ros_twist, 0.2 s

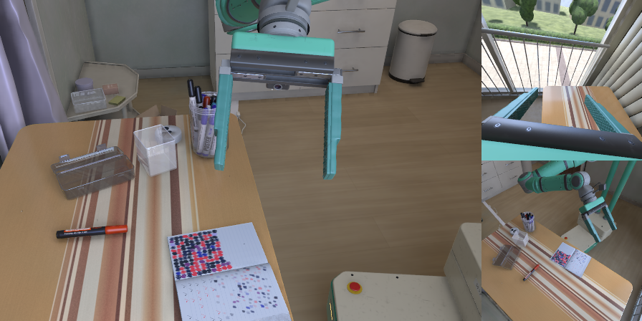R 354 413 335, 3 82 -58, 100 0 5, 119. Camera 369 856 648, 5 -82 -58, -100 -6 1

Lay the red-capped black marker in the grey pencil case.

twist: {linear: {x: 0.137, y: -0.069, z: -0.065}, angular: {x: 0.59, y: -0.59, z: 0.25}}
gripper: {position: 0.109}
